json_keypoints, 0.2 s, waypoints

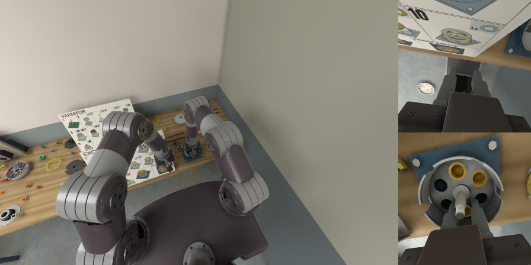R 434 -135 886, 0 0 -100, -1 -100 0, 24. L 371 39 971, -1 1 -100, -1 -100 -1, 29. Base. Camera 11 -25 1754, 54 -20 -82, -34 -94 0
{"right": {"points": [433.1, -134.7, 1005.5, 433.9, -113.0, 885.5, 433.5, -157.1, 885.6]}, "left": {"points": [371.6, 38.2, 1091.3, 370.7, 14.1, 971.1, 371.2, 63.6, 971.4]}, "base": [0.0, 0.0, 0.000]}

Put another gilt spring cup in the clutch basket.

{"right": {"points": [433.2, -134.8, 1005.5, 434.1, -108.0, 885.5, 433.6, -162.1, 885.6]}, "left": {"points": [369.7, 41.5, 1092.9, 368.7, 17.5, 972.8, 369.3, 67.0, 973.1]}, "base": [0.0, -0.1, 0.000]}
